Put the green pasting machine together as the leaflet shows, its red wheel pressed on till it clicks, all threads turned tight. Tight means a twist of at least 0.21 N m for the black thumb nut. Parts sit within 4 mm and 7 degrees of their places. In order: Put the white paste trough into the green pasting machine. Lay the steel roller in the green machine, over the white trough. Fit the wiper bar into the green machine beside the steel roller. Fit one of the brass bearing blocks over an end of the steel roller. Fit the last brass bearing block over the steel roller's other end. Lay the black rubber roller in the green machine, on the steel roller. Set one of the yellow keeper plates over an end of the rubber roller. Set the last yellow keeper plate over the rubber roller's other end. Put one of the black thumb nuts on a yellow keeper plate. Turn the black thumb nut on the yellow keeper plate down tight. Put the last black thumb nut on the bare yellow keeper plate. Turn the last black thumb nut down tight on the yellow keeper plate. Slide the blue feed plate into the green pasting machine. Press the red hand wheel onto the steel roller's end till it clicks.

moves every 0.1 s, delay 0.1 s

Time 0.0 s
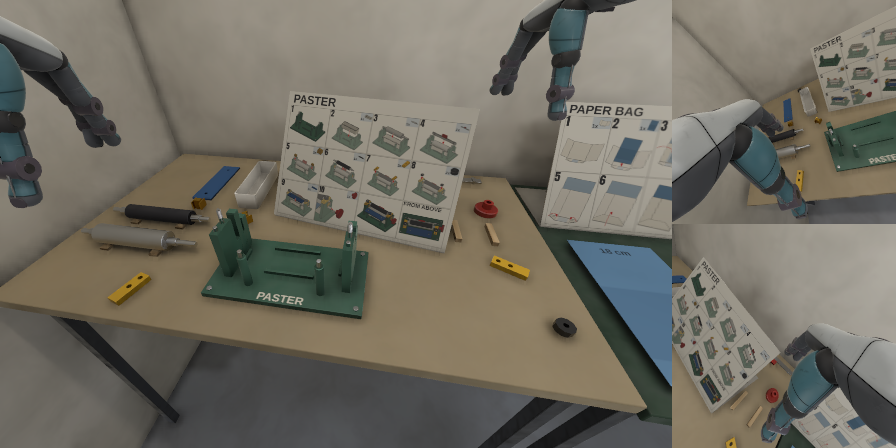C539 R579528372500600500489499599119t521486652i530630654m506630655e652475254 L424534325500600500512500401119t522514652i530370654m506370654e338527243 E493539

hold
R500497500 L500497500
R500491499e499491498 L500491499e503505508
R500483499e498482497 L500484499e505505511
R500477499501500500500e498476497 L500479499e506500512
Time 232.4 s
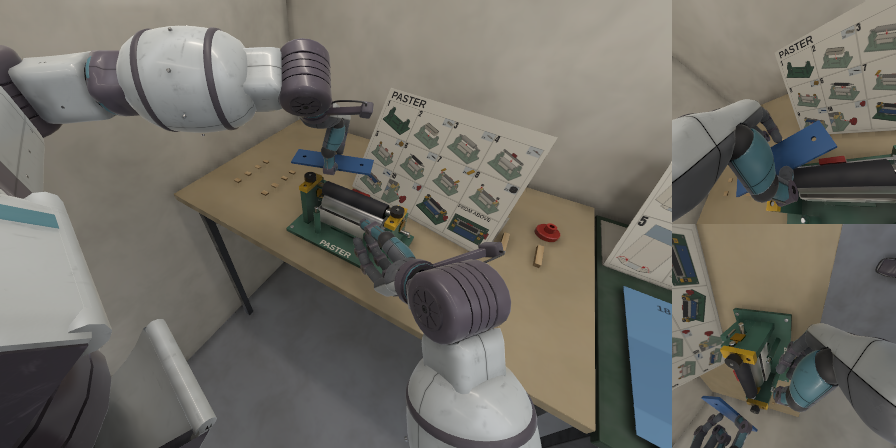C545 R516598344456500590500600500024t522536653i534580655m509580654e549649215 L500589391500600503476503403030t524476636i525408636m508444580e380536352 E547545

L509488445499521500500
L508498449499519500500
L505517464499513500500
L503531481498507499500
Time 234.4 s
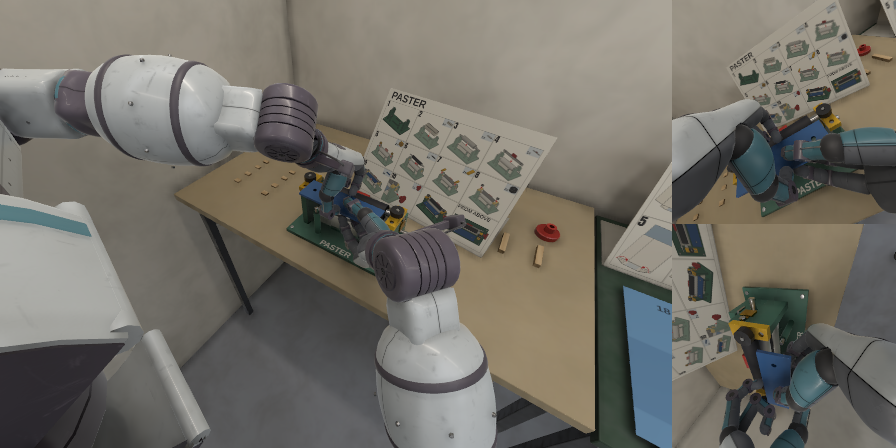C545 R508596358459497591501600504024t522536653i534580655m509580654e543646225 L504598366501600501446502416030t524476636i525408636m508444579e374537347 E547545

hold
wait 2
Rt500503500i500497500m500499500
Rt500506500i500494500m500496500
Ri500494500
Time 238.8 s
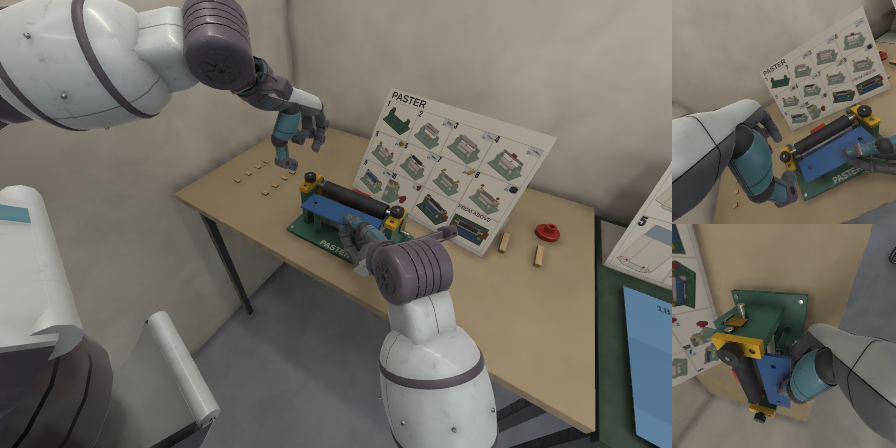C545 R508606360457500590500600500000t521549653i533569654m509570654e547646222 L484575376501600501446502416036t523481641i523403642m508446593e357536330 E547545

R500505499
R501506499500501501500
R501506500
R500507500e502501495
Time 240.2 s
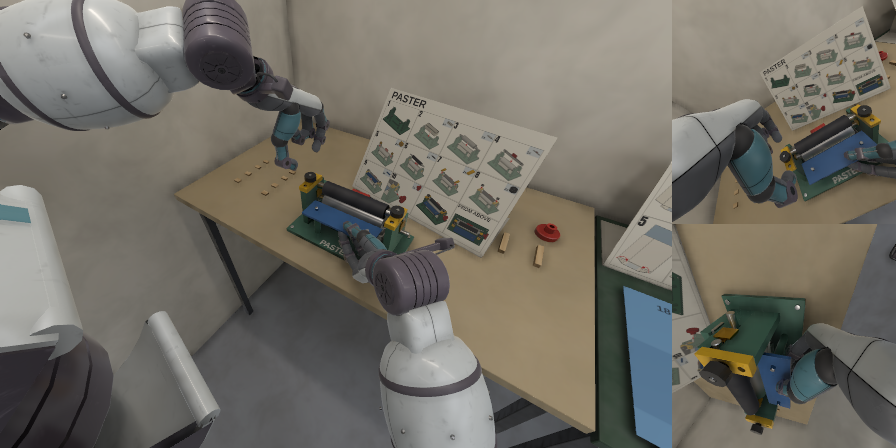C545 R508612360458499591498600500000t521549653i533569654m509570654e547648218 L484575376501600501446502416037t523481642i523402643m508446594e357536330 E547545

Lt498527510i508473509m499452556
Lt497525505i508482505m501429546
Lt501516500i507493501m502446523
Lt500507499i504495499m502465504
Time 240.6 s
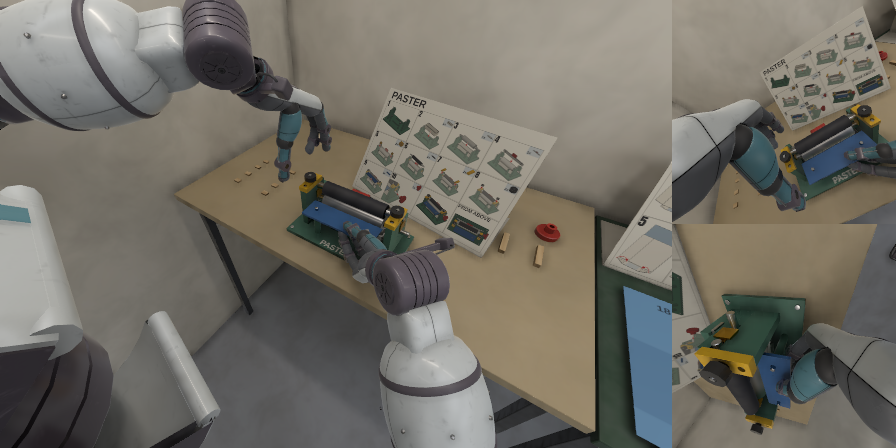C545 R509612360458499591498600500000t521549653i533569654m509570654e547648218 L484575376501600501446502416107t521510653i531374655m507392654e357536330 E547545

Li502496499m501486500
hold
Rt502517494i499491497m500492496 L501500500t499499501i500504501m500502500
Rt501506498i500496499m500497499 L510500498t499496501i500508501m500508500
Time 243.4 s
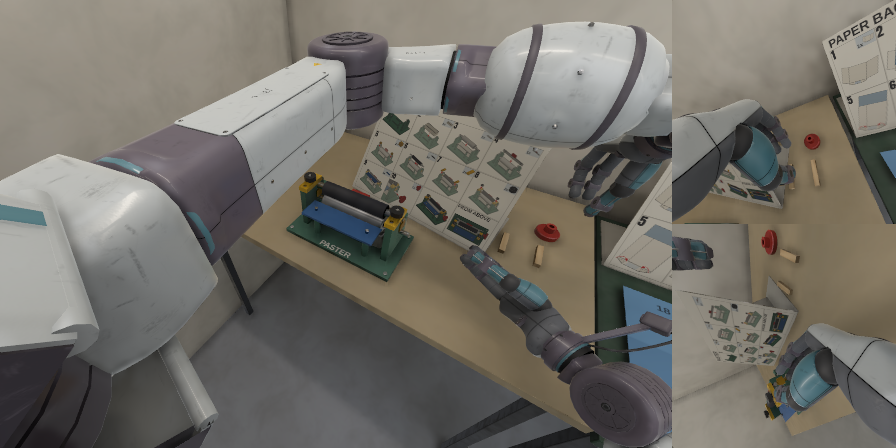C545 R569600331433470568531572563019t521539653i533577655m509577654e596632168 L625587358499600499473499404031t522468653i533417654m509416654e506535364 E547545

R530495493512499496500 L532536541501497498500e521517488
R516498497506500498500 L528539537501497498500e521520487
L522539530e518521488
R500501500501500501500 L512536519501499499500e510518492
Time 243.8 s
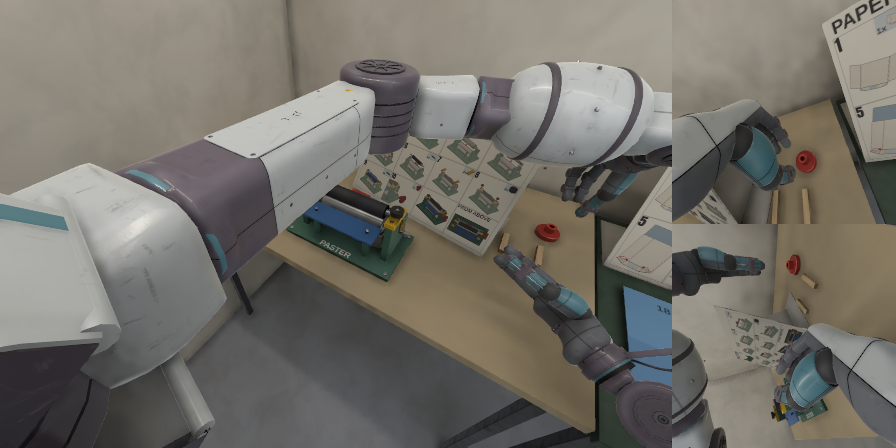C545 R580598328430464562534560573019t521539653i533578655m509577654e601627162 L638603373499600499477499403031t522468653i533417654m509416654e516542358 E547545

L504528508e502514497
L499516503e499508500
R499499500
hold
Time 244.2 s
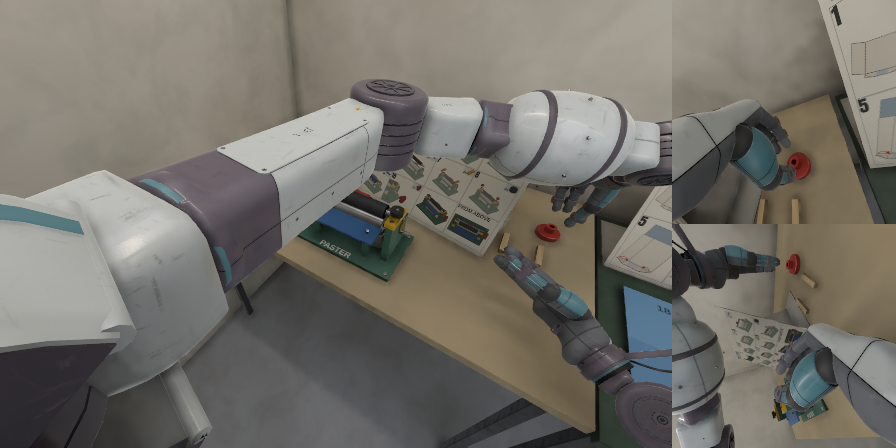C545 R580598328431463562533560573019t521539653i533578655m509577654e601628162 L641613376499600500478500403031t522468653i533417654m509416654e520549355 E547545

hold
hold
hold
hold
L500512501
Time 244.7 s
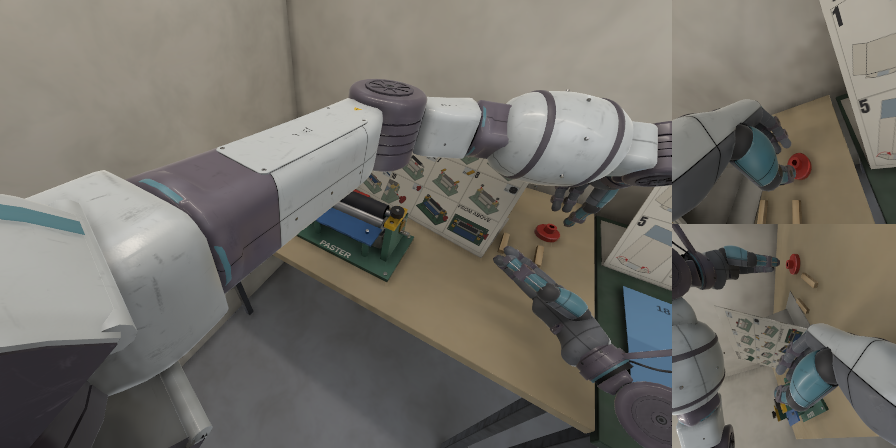C545 R580598328431463562533560573019t521539653i533578655m509577654e601628162 L640613376500600500478500403031t522468653i533417654m509416654e519548356 E547545

L500524502
L500532503
L500529503
L500523501e500509498
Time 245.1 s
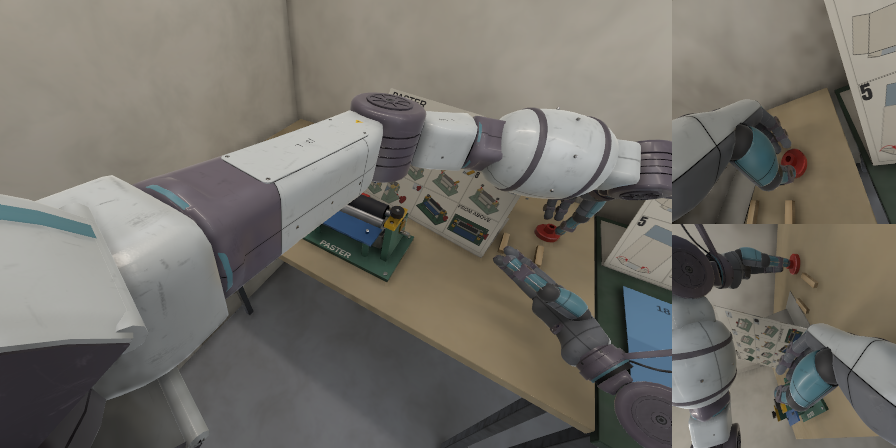C545 R580598328431463562533560573019t521539653i533578655m509577654e601628162 L640622378500600500478500403031t522468653i533417654m509416654e520553355 E547545

L500515500
L500506500
hold
Li501499500
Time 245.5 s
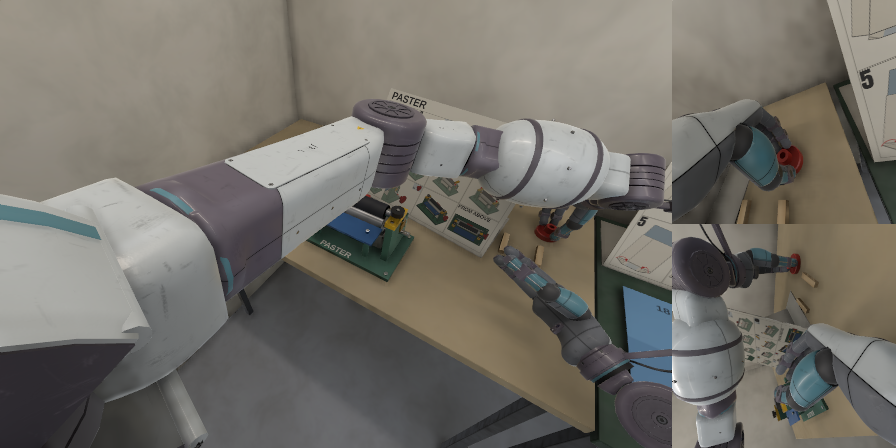C545 R580597328431463562533559573019t521539653i533578655m509577654e601628162 L641627378500600501478501403031t522468653i533417654m509416654e520556354 E547545

hold
L500505500t500499500i501500500m500501500
L500502500t500496500i500502501m500504501
L500499500
L500498500t499496500i500503500m500504500
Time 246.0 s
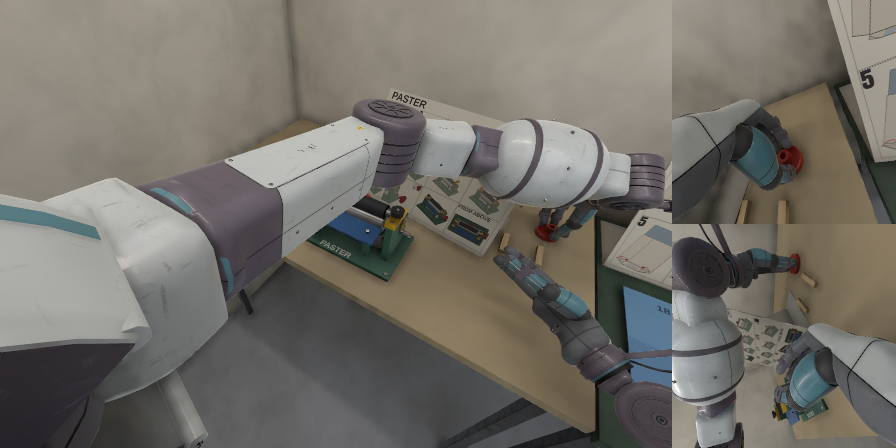C545 R580598328431463562533560573019t521539653i533578655m509577654e601628162 L641626378500600501478501403028t522466653i533418654m509418654e520556354 E547545

Lt499496500i500505500m500506500
Li500505500m500506500
Lt500496500i500504500
L500500500t500499500i500505500m500501500
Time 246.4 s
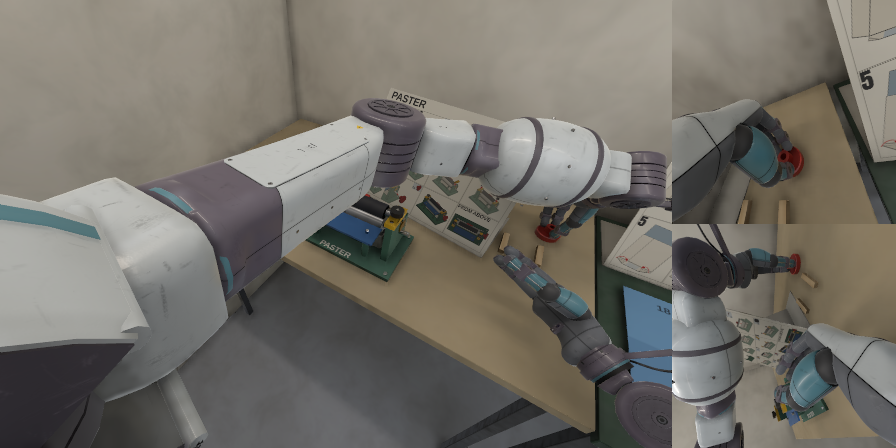C545 R580598328431463562533560573019t521539653i533578655m509577654e601628162 L640626378500600500478500403018t521462653i533423655m509424655e520555354 E547545

Lt500501500i500505500
Lt500499500i500501500m500502499
Lt501492498i500502499m500505498
Rt500497500i500502500m500503500 L500499500t501488497i499502498m500506498
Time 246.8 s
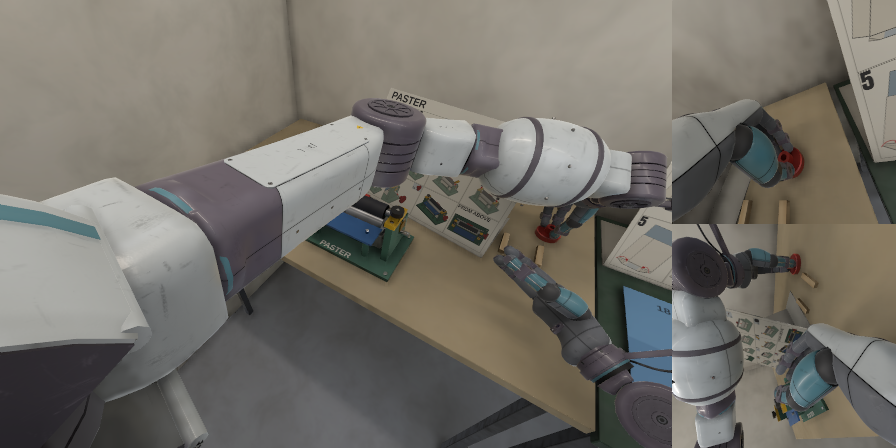C545 R580598328431463562533560573019t521539653i533578655m509577654e601628162 L640626378500600500478500403017t521463653i534426655m509425655e520555354 E547545

Rt500494500i500506500m500506500 L500490500t501488497i499504498
Rt500491500i500509500m500509500 L500478500t501488497m499506498
Rt500489500i500511500m500511500 L500468500t501489497e498482504
Rt500488500i500511500m500511500 L499462498499500499500e495479506
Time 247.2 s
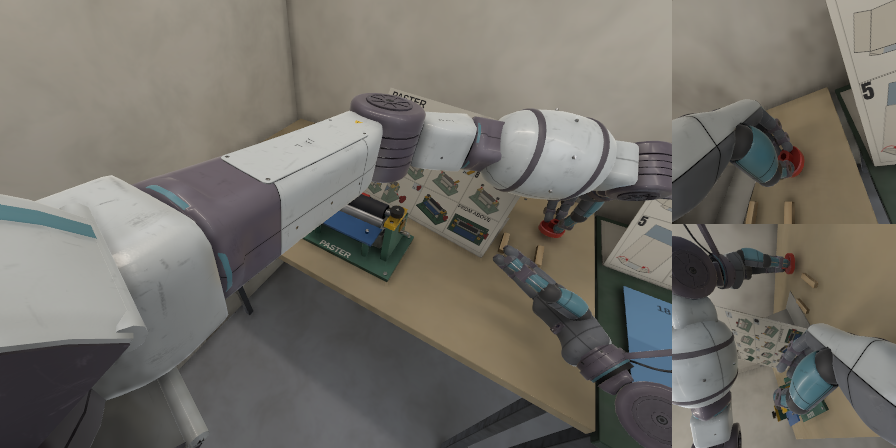C545 R580598327431463562533560573032t521532653i533584655m509584654e601628162 L640620378500600500478500403014t522460653i533425654m509426655e519553355 E547545

Rt500488500i500511500m500511500 L494454490497499497500t500490497e489479510
Rt500488500i500511500m500511500 L486451480493496495500i499505499e480481514
Rt500488500i500511500m500511500 L478456468489494492500t499490497m500506497e472489517
Ri500509500m500509500 L471466459486492489500t499488497i499506498m500507497e466499519
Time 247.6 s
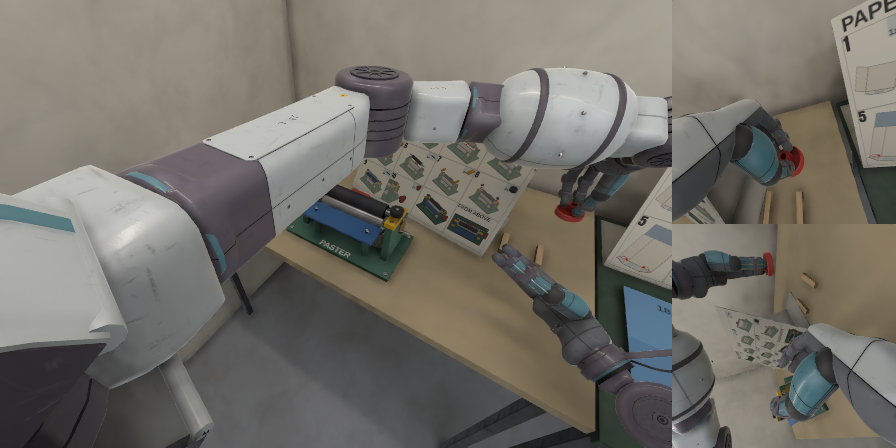C545 R580598328431463562533560573060t521518653i533598655m509598654e601628162 L637601371506600494481495402014t523460653i533425654m508426655e515545359 E547545

L468474453484491488500t499486496i499507497e461507519
L466478452483491487500m500508497e462511517
L460479457482491487500i499507498e455514517
L452480463480491487500e447517517
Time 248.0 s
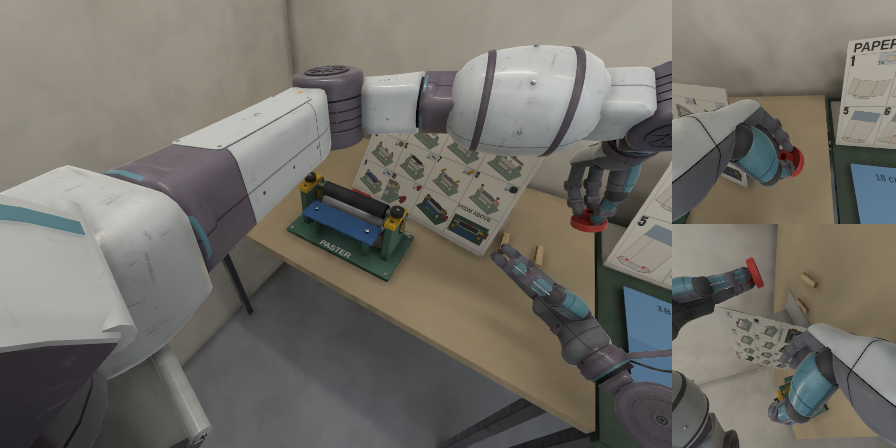C545 R580598328431463562533560573073t521511653i534605655m509605654e601628162 L624589351528593475491477403013t522460653i534426654m509426654e499546367 E547545

L444484475478491487500e434520517
L438488486477492488500e424521514
L435491497478493489500e414518510
L434494504478494489500e408513504
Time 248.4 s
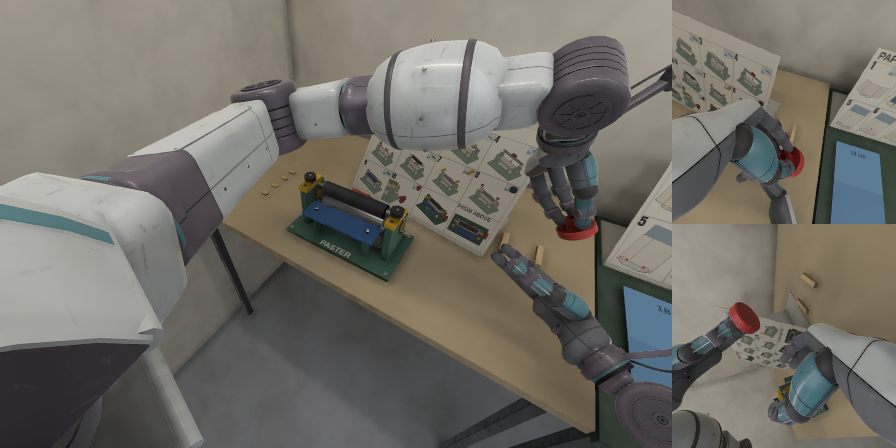C545 R580598327431463562533560573074t521511653i534605655m509605654e601628162 L601582340549575455496451413013t522460653i534426654m509427655e472554374 E547545

L433496507478494490500e405510497
L433497507479494490500e402502490
L439500506481495490500
L447506505483496492500
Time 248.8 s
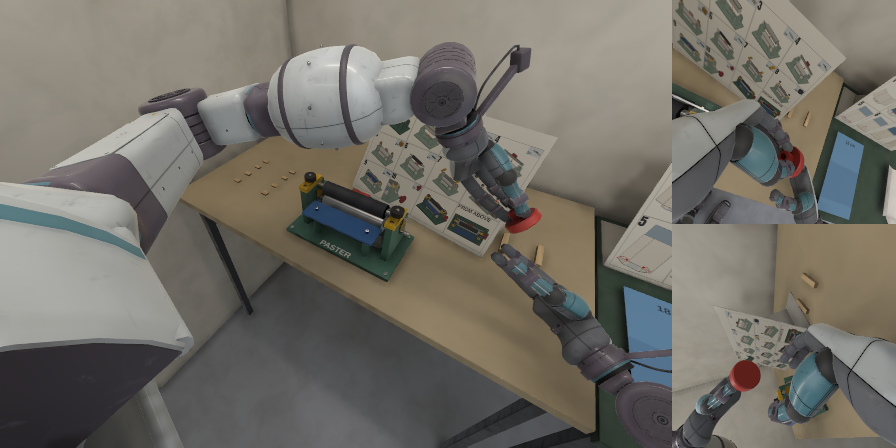C545 R580598327431463562533560573074t521511653i534605655m509605654e601627161 L574579342564551442494429430013t522460653i534426654m509427655e432558373 E547545

L464515504488497494500
L480522503493498497500
L493524501
L499521501t498488496i499505498m500506497
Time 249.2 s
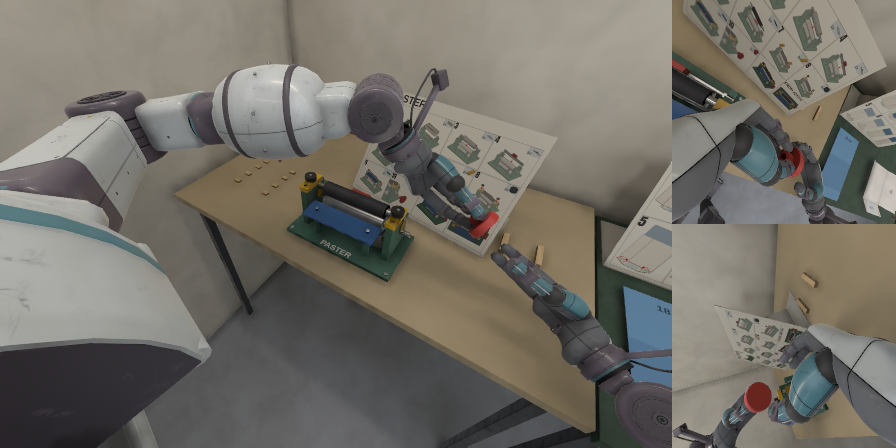C545 R580597328431463562533560573074t521511653i534605655m509605654e601628162 L561585343570537439491420441013t522460653i534426654m509427655e408556366 E547545

L500513501t498491498i499504499m500505498
hold
hold
Lt499490497
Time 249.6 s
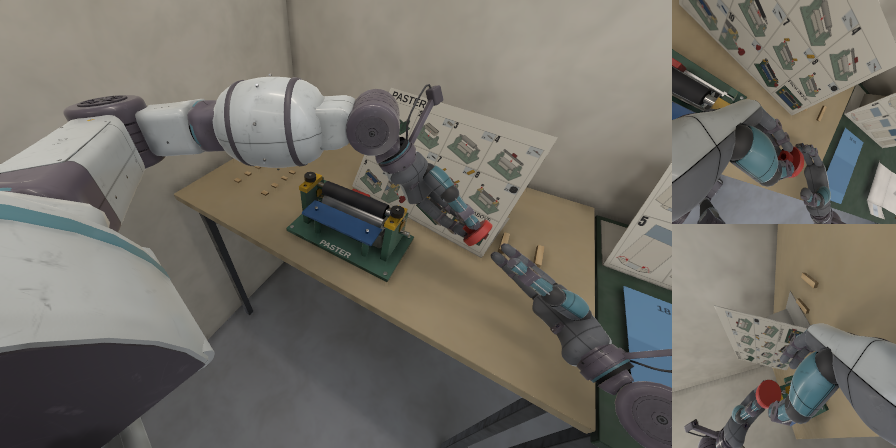C545 R580598328431463562533560573074t521511653i534605655m509605654e601628162 L561589343570537438491420441014t521460653i534426654m509426655e406557365 E547545

hold
hold
hold
R492496505
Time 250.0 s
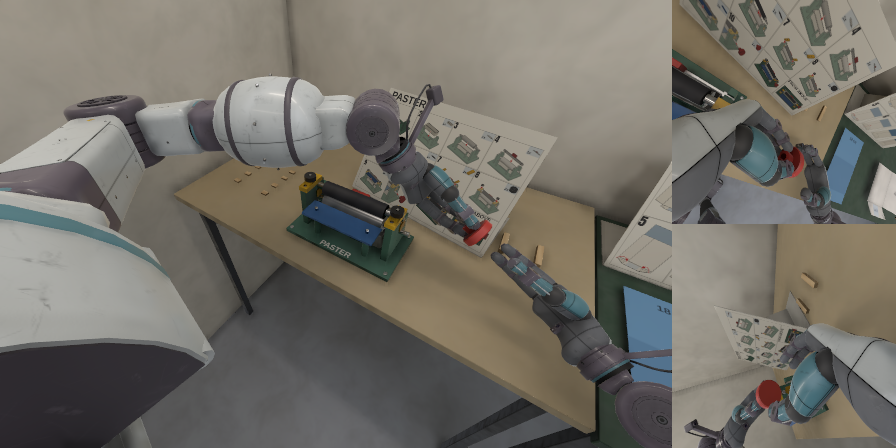C545 R580598328431463562533560573074t521511653i534605655m509605654e601628162 L561589343570537439491420441014t521460653i534426654m509426655e406557365 E547545

R485492510500499499500
R481490513
R482491513500499500500
R485492511
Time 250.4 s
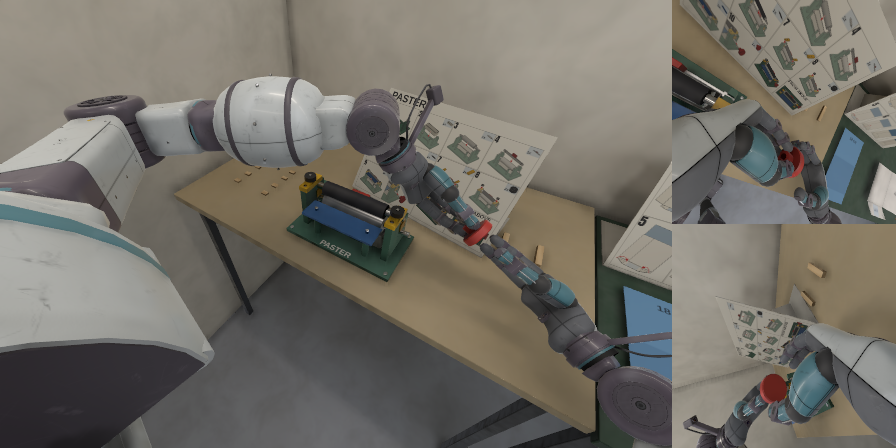C545 R574594332430464561533559573074t521511653i534605655m509605654e601628166 L561589343570537439491420441014t521460653i534426654m509426655e406557365 E547545

R488494509
R490495508
R491496507
R495498504
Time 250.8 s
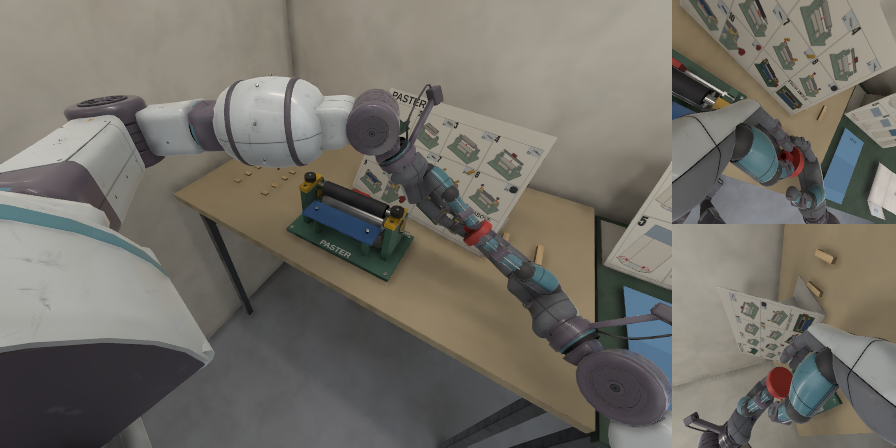C545 R568592336430463561533559574074t521511653i534605655m509605654e600630172 L561589343570537439491420441014t521460653i534426654m509426655e406557366 E547545

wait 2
R500500500t500504500i500498500m500498500
Rt500507500i500495500m500495500
hold
Rt500505500i500495500m500495500
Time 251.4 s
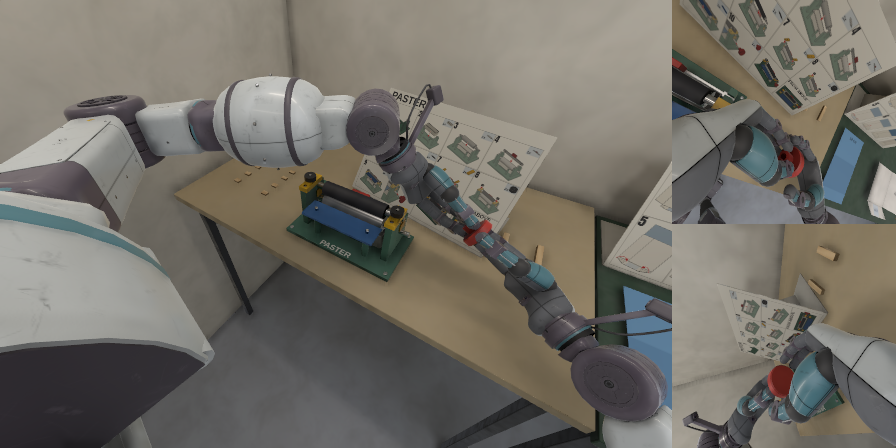C545 R567591336430463561533559574069t521514653i533603655m509604654e599631173 L561589343570537439491420441014t521460653i534426654m509426655e406557365 E547545

Rt500504500i500495500m500495500
Ri500495500m500495500
Rt500503500i500495500m500495500
Rt500503500i500495500m500495500
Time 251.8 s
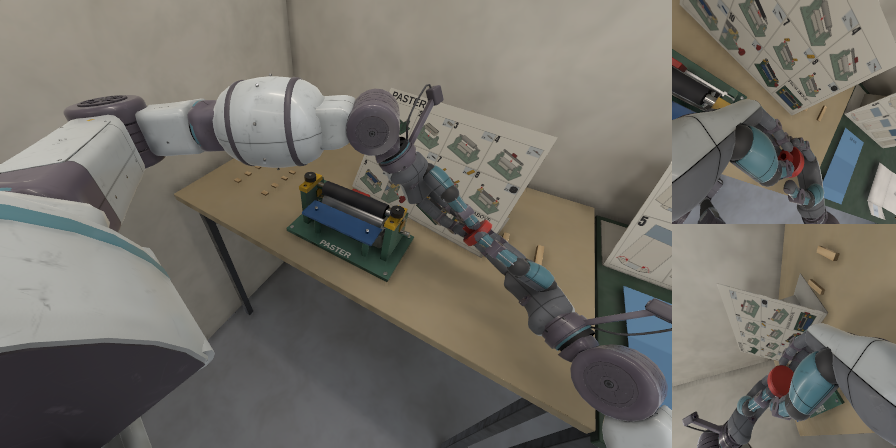C545 R567591336430463561533559574057t521520653i533597655m509597654e599631173 L561589343570537439491420441014t521460653i534426654m509426655e406557365 E547545

Rt500503500i500499500m500495500
Rt500504500i500501500m500501500
Rm500501500
Rt501506499i500495499m500496499
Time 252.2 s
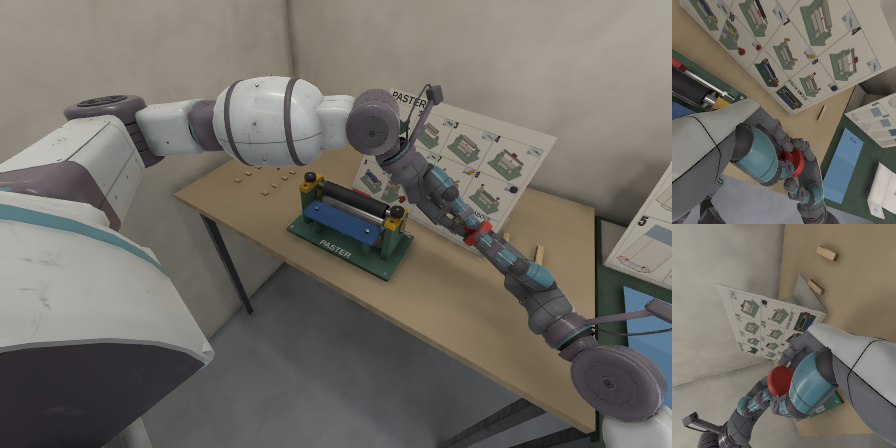C545 R568591336430463561533559574052t521522653i534595655m509594655e599631173 L561589343569537438491420441014t521460653i534426654m509426655e406557365 E547545

Rt502521496i499486498m499486497
Rt503536490i498479496m499479494
Rt504540488i498478496m499478493
Rt504541487i498478495m499478493
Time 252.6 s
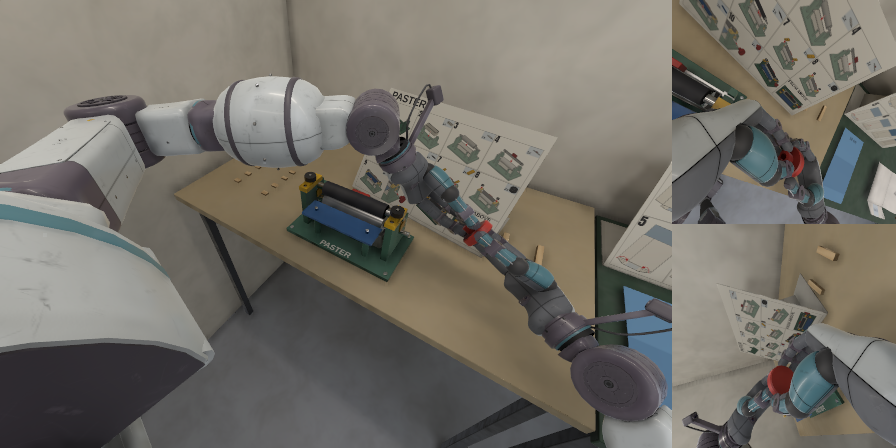C545 R567591336430463561533559574047t521525653i534592654m509592654e599631173 L561589343569537438491420441014t521460653i534426654m509426655e406557365 E547545

Rt504541487
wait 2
Lt499493498i500503499m500505498
Lt500498499i500501499m500502499
Lt500501500i500499500m500499500
hold
Li500499500m500499500
Lt500501500i500499500m500499500
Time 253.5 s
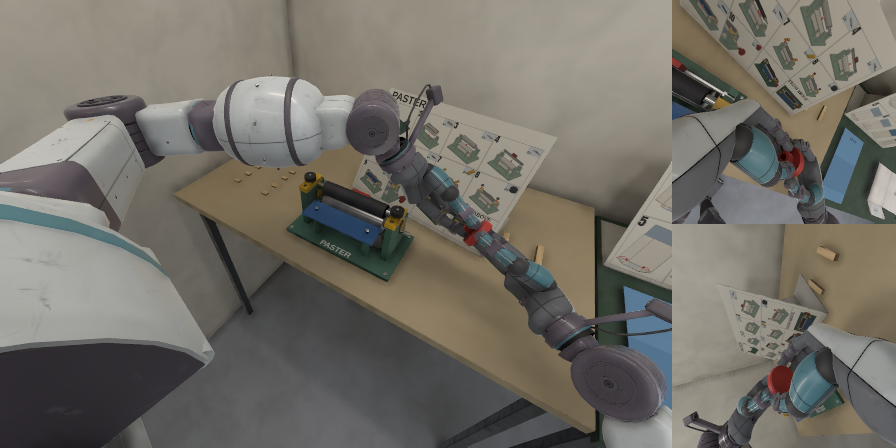C545 R568591336430463561533559574046t521526653i534592654m508592654e599631173 L561589343570537438491420441017t521462653i534425654m509425655e406557365 E547545

Lt500503500i500496500m500497500
Lt500507500i500492500m500490500
Lt500510500i500490500m500486499
Li500491500m500489499
Lt500504500i500494500m500495500
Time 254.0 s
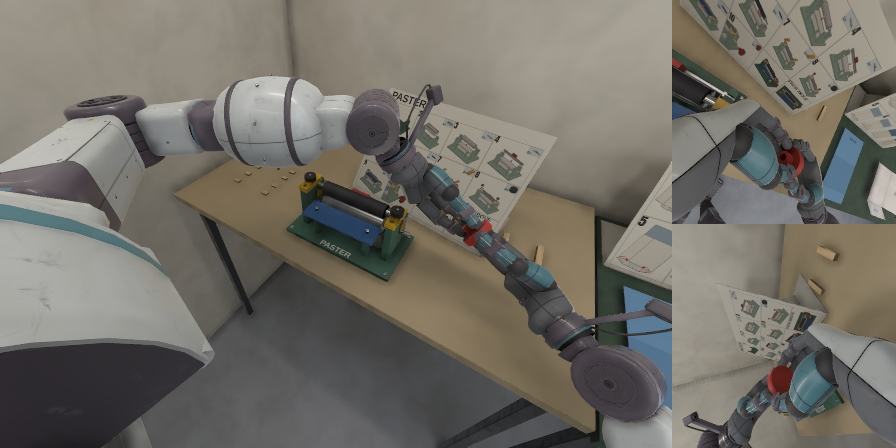C545 R567591336430463561533559574046t521526653i534592654m508592654e599631173 L561589343570537439491420441031t521468653i534418654m509416655e406557365 E547545

hold
L499500501
L493497506m500501500
R500501500 L487493512
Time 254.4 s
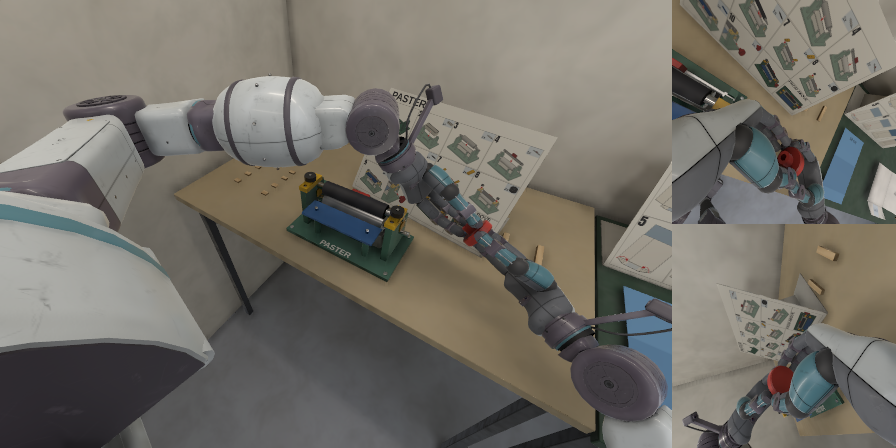C545 R567591336430463561533559574046t521526653i534592654m508592654e599631173 L560589344569537438491420441040t521472653i534412654m509411655e406557365 E547545

R501507501499499497500 L481488516
R501515503498498494500 L478484519
R496524511495497490500 L475479523
R489531521493495486500 L473475525
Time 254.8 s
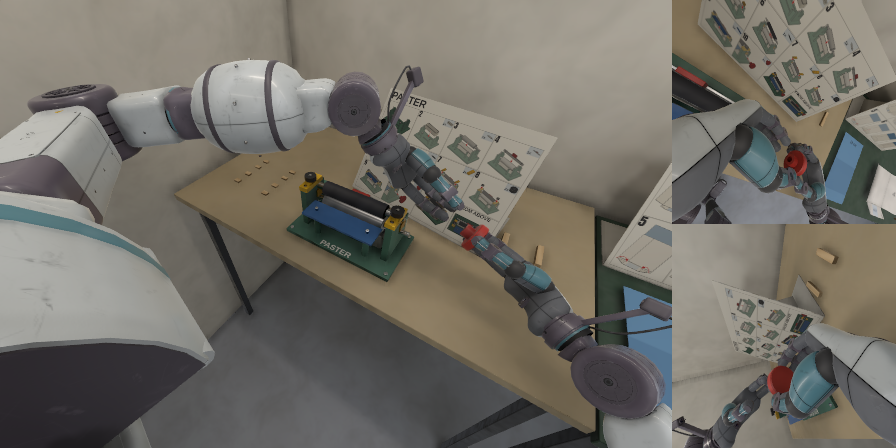C545 R568596337426469560535559573046t521526653i534592654m508592654e600630173 L552583351570537439491420441040t521472653i534412654m509412655e399552363 E547545

R484534527492494484500 L472473526
R482534528492495484500 L474474524
R482528525493496487500e502496530 L480480518
R482520521495497490500e500497526 L487486512
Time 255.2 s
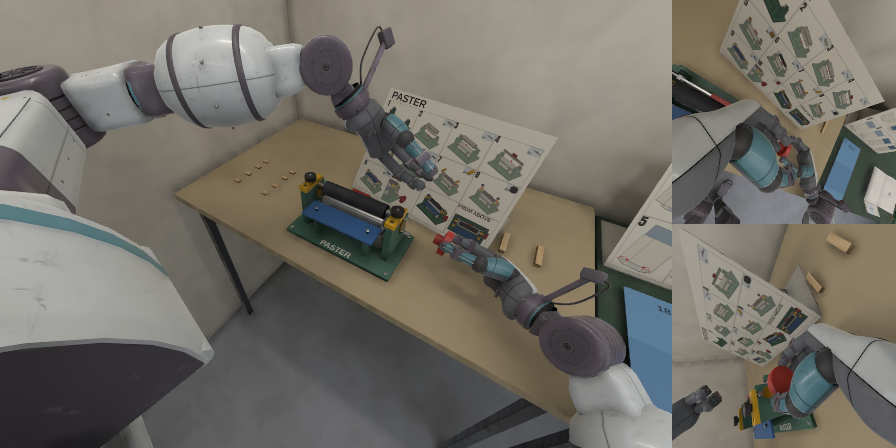C545 R560612348418493556542558570046t521526653i534592654m508592654e603628185 L540572361570537439491420441040t521472653i534412654m509412655e389545358 E547545

R483511516497499494500e496501520 L494493505
R485504511 L498499502
R490500506t503541487i497478495m500478493
hold
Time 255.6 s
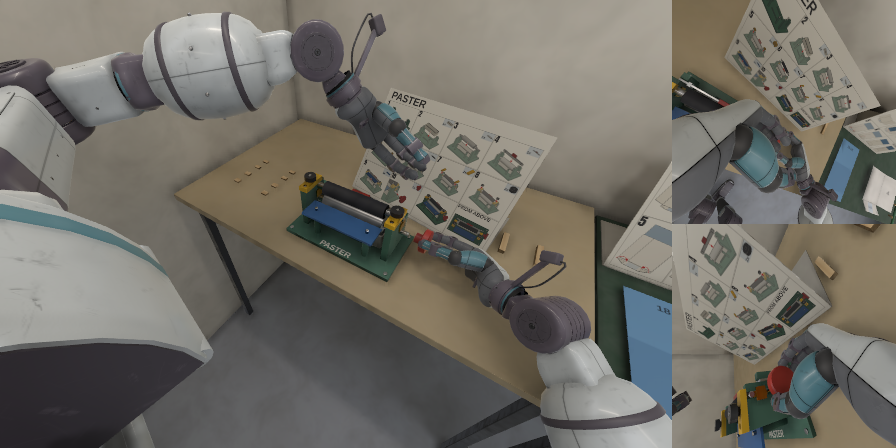C545 R553616355416501555545557568046t521526653i534592654m508592654e601628194 L538570363570537438491420441040t521472653i534412654m509412655e386542356 E547545

hold
hold
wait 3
R499501501501498501500
R498502502502497501500
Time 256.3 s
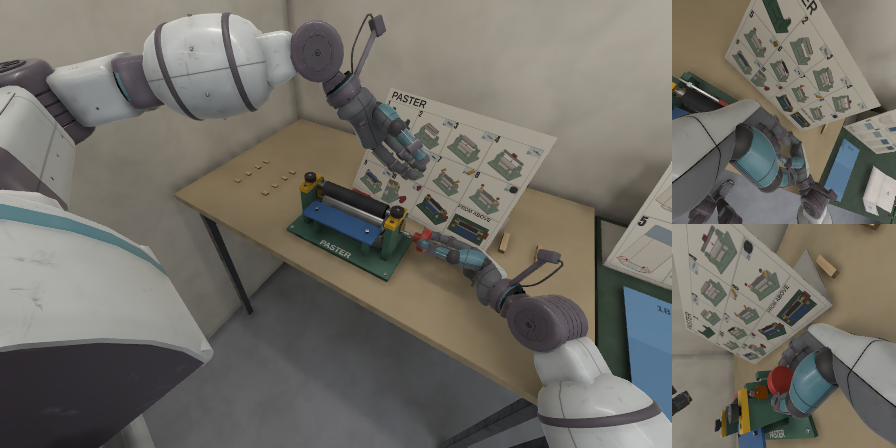C545 R553616355417501555545557568046t521525653i533592654m508592654e601629195 L538570363570537438491420441040t521472653i534412654m509412655e386542356 E547545

R497501503501498501500
R495500503
R494500504500499500500
R495501504
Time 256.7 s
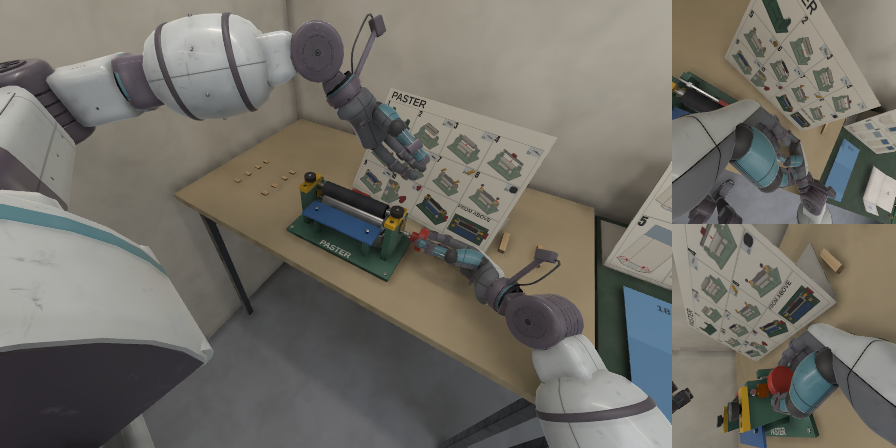C545 R552616356415499553543557570046t521525653i533592654m508592654e601628196 L538570363570537438491420441040t521472653i534412654m509412655e386542356 E547545

R495500503
R495500503
hold
hold
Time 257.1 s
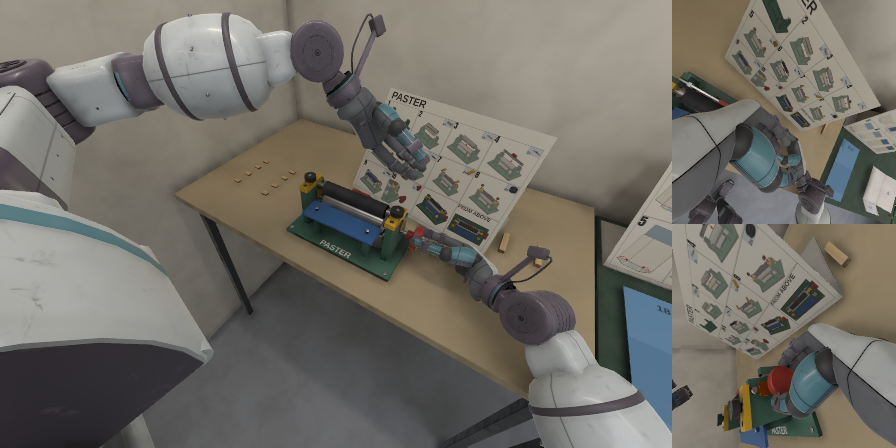C545 R549616357414499552542557571046t521525653i533592654m508592655e600629198 L538570363570537438491420441040t521472653i534412654m509412655e386542356 E547545

hold
R497500502
R493500504
R492500505
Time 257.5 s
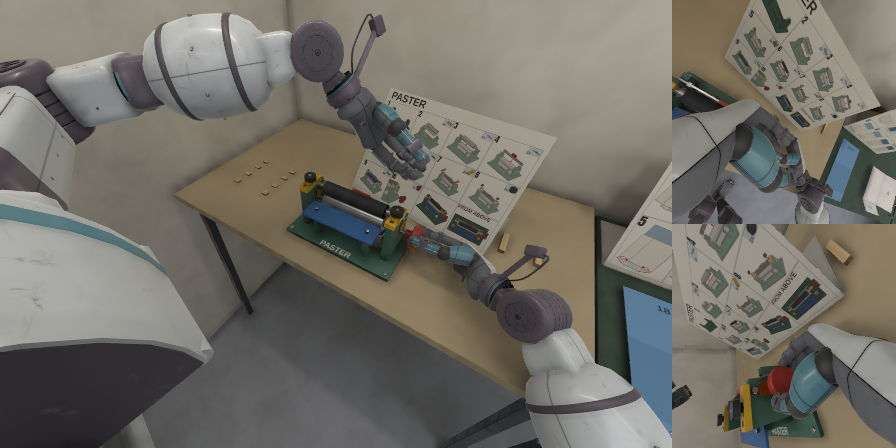C545 R548616358414499552542557571046t521525653i533592654m508592655e599629198 L538570363570537438491420441040t521472653i534412654m509412655e386542356 E547545

R493500504
R491500505
R489500507
R486500508
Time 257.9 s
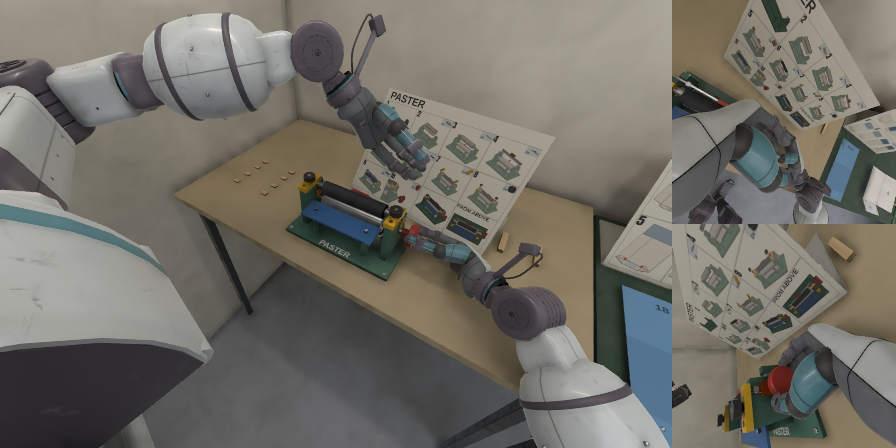C545 R547616359415499552542557571046t520525653i533592654m508591654e597630200 L538570363569537439491420441040t521472653i534412654m509412655e385542357 E547545

R484500509
hold
R485500508500500500500
hold
hold
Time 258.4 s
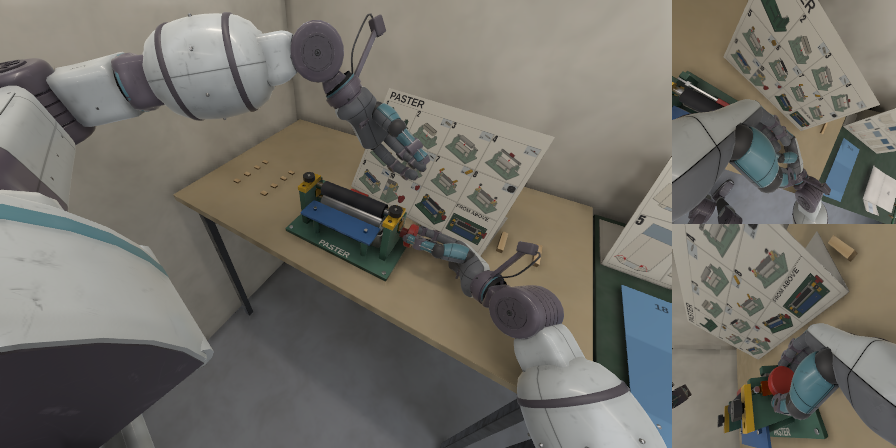C545 R546616360415498552542557571046t520525653i533591654m508591654e597630201 L538570363569537439491420441040t521472653i534412654m509412655e385542357 E547545

R489500505
R494500502
R498500500
R501500498e504497497
R501500498
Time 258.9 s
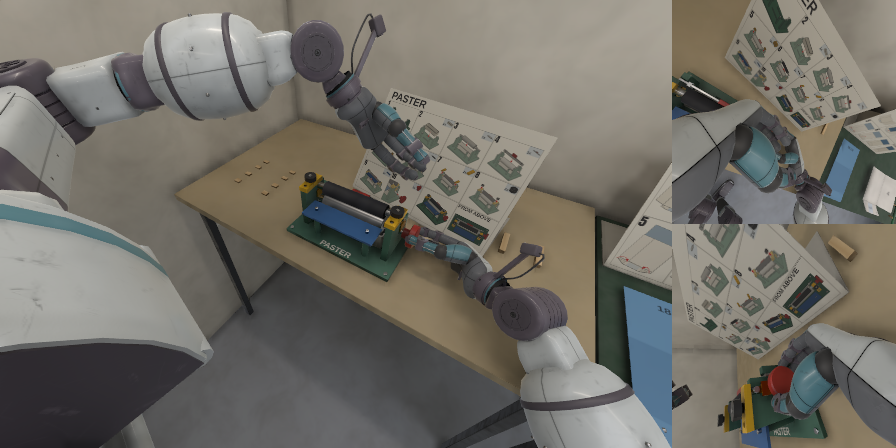C545 R548616359415499552542557571046t520525653i533591654m508591654e598630199 L538570363569537438491420441040t521472653i534412654m509412655e386542356 E547545

hold
hold
Rt502522495i499489498m500489497 L496490493
Rt500500499i500499500m500499500 L492481487
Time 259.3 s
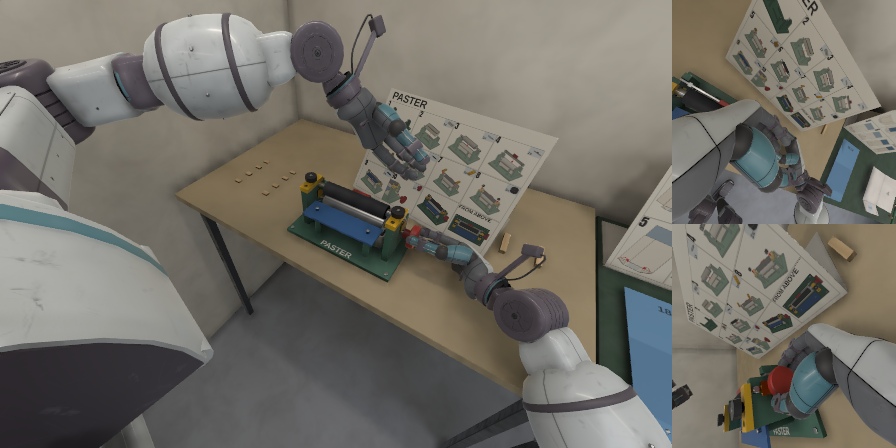C545 R548617358415499552542557571046t520525653i533591655m508591655e599629199 L538570363570537438491420441040t521472653i534412654m509412655e386542356 E547545

Rt500499500i500501500m500501500 L488474482
L488472480
Ri500501500m500501500 L489475483
Rt499500500 L491480487
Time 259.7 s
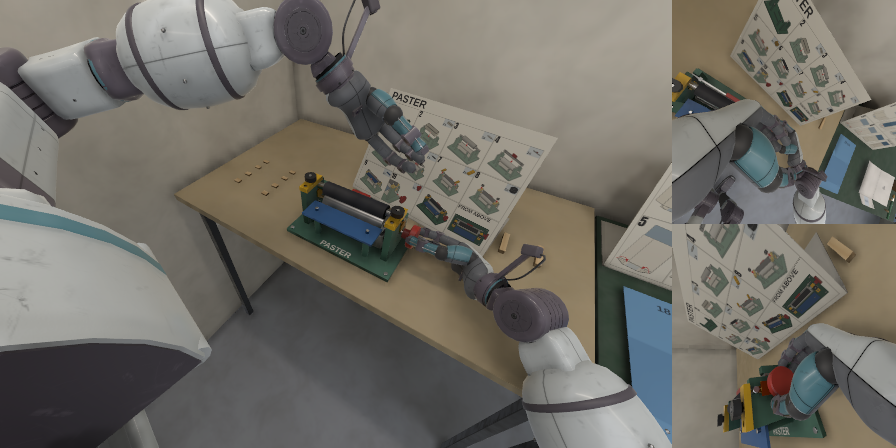C545 R548617358415499552542557571051t520522653i534593655m508593655e599629199 L534560356570537439491420441040t521472653i534412654m509412655e382538353 E547545

Rt500496500i499504500m500504500 L495489493
Rt501491500i499509500m500508499
R500500500t501489500i500512500m501512499
R501500499t501493500i501507500m501507500
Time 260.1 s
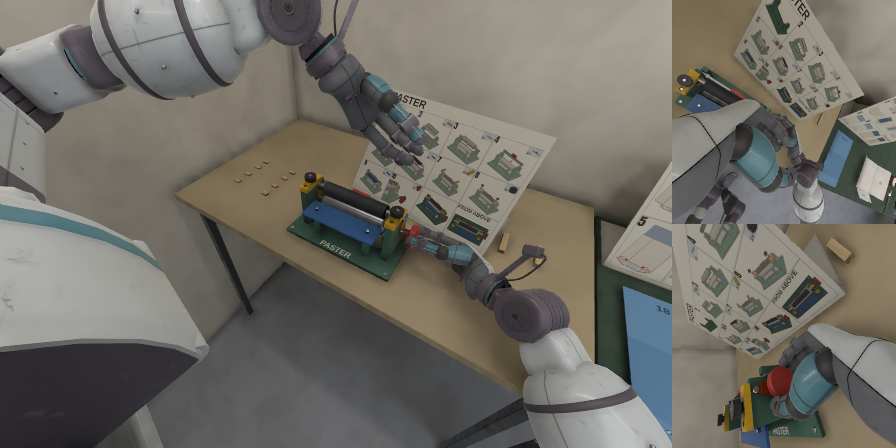C545 R548617358415499552542557571058t520519653i533597655m508597655e599629199 L531555353570537439491420441040t521472653i534412654m509412655e380536352 E547545

R508500495i501502500m500502500
R516499490i500498500m500499500 L500500499
R522496487
R523489486t500501500i500499500
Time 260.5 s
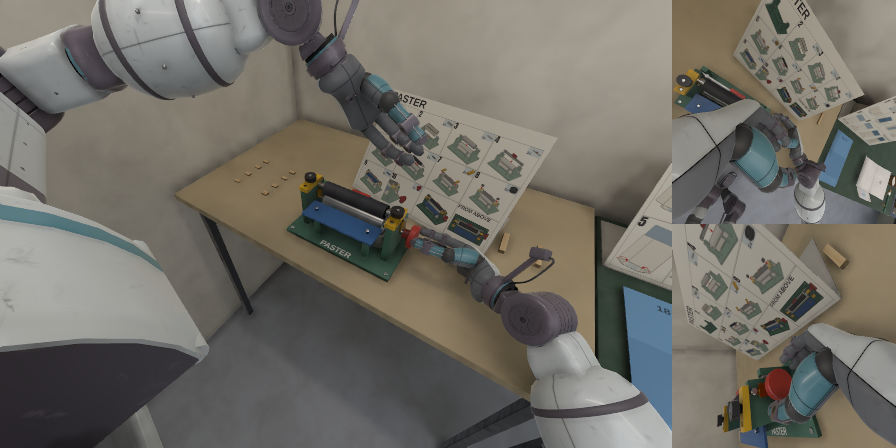C545 R552616356415499552542557571072t521512653i534604655m509604654e601628196 L531555353570537438491420441040t521472653i534412654m509412655e380536352 E547545

R516473490
R508458493e516485500
R506451487e519483498
R510452479e520482489
